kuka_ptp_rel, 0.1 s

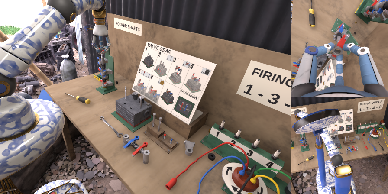R joints -13 52 36 49 -28 86 37, 595 277 292, 1 1 -100, 100 4 1, 22, tips 0 -23 147, 14 8 145, -15 9 145. Torso joints 587. Base. Camera 85 -620 609, 61 58 -54, 72 -69 7

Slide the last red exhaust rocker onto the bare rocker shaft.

PTP_REL {A1 -0.08, A2 0.93, A3 -0.03, A4 -1.14, A5 0.33, A6 0.41, A7 0.05}
GRIP(6.5)
